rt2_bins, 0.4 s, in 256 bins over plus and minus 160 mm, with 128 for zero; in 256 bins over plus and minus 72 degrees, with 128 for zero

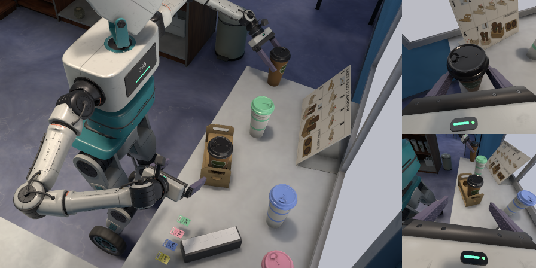R 411 -208 249, 8 81 -58, 99 -10 0, 128. L 502 615 120, 79 -20 -58, -25 -97 0, 93. Base. Camera 722 -887 1334, -23 60 -77, 91 42 5

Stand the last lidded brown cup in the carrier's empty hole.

0 128 128 128 128 128 128 1 128 128 128 128 128 128 86 128 128 128
